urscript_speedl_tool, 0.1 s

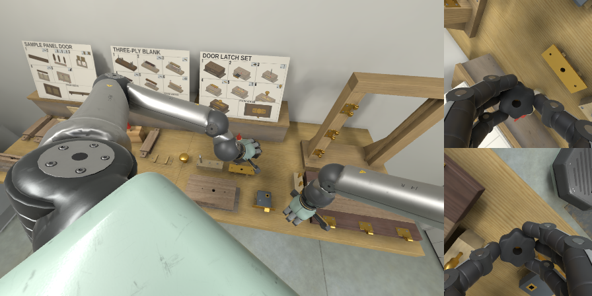R 279 714 226, 3 100 7, -80 7 -59, 38, tips 0 -29 144, 23 14 147, 0 27 146, -23 13 146. L 106 584 421, 42 78 47, -72 60 -34, 36, tips 0 26 144, 23 -10 145, 0 -28 146, -23 -17 146. Base. Head 40 52. Camera 1619, -1 79 61, 100 2 0

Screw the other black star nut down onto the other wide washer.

speedl(in_tool([0.003, -0.013, -0.082, 0.42, -0.16, -1.61]), a=5) # right
rq_move(209) # right
set_thumb([0.000, 0.018, -0.012]) # right
set_index([0.000, -0.022, -0.016]) # right
set_middle([0.000, -0.012, -0.008]) # right
set_ring([0.000, -0.012, -0.004]) # right
speedl(in_tool([0.000, 0.000, 0.000, 0.00, 0.00, 0.00]), a=5) # left
rq_move(211) # left
set_thumb([0.000, 0.000, 0.000]) # left
set_index([0.000, 0.000, 0.000]) # left
set_middle([0.000, 0.000, 0.000]) # left
set_ring([0.000, 0.000, 0.000]) # left
set_base([0.000, 0.000, 0.00])
set_head([0.00, 0.00])
